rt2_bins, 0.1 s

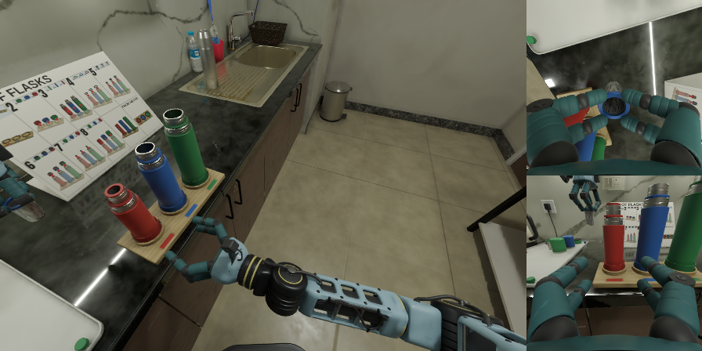R 340 153 937, 43 90 0, 90 -43 0, 69, tips 19 -42 131, 19 43 132, -19 42 131, -19 -43 132. L 378 452 1030, 0 1 -100, 63 78 1, 15, tips 19 15 108, 19 -16 108, -19 -16 108, -19 16 108. Base. Camera 131 0 1367, 68 -2 -74, -3 -100 0

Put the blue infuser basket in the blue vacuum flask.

0 128 128 128 128 128 128 98 128 128 128 128 128 128 128 128 128 128 128 128 137 111 139 128 128 128 230 128 128 128 128 128 128 128 128 128 128 128 128 128 128 128
